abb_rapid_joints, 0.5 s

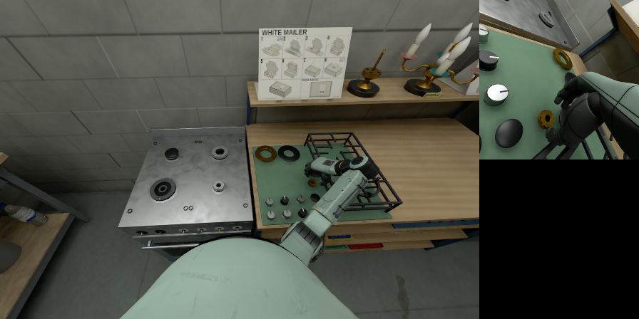R joints 49 34 79 37 -98 -79, 573 -388 930, 10 -13 -99, 80 60 0, 54, tips 19 20 149, 31 93 150, 8 92 149, -13 49 79. Torso joints 665. Base. Head -1 50. Camera 107 -2 1641, 64 -1 -77, -2 -100 0
MoveAbsJ [49.4,33.8,78.9,36.7,-98.2,-79.3], vmax, fine, tool0;
g_MoveTo 53.8;
Set_thumb [19.2,19.6,148.6];
Set_index [30.9,92.7,149.9];
Set_middle [8.4,92.3,149.5];
Set_ring [-13.4,48.6,79.3];
Set_torso [665.2];
Set_base [0.0,0.0,0.0];
Set_head [-1.1,50.1];

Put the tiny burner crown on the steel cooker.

MoveAbsJ [49.1,33.2,76.8,36.3,-95.7,-80.9], vmax, fine, tool0;
g_MoveTo 53.6;
Set_thumb [19.1,19.8,148.6];
Set_index [30.9,92.5,149.9];
Set_middle [8.5,92.2,149.5];
Set_ring [-13.4,48.6,78.9];
